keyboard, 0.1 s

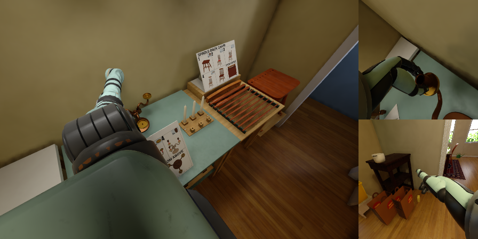R 646 448 -482, 56 67 49, 65 0 -76, 0, tips 54 81 67, 19 68 88, 4 70 94. L -421 584 593, 1 100 0, 87 -1 49, 27, tips 12 -20 105, 20 -59 106, 6 -58 106. Base. Head 54 50. Camera 785, 0 77 64, 100 0 0

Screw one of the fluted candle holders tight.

L> x17 thumb 0 -1 0
